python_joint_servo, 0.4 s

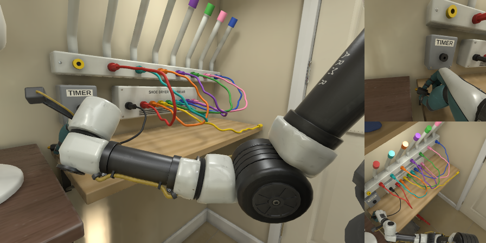R joints 26 12 80 -39 -50 93, 638 -409 811, 66 -9 -74, 27 -90 35, 3, tips 15 35 124, 16 61 125, 6 45 63, -10 42 56, -22 42 51. Torso joints 255. Base. Camera 290 5 979, 6 -98 -20, -100 -7 3
arm.servo_j([0.446, 0.201, 1.404, -0.675, -0.876, 1.617])
arm.gripper.move(0.003)
arm.move_thumb(0.015, 0.035, 0.124)
arm.move_index(0.016, 0.061, 0.125)
arm.move_middle(0.006, 0.045, 0.063)
arm.move_ring(-0.010, 0.042, 0.056)
arm.move_little(-0.022, 0.042, 0.051)
torso.move(0.255)
base.move(0.000, 0.000, 0.000)

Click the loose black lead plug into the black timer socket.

arm.servo_j([0.432, 0.215, 1.473, -0.624, -0.949, 1.620])
arm.gripper.move(0.000)
arm.move_thumb(0.019, 0.061, 0.112)
arm.move_index(0.021, 0.033, 0.112)
arm.move_ring(-0.011, 0.043, 0.056)
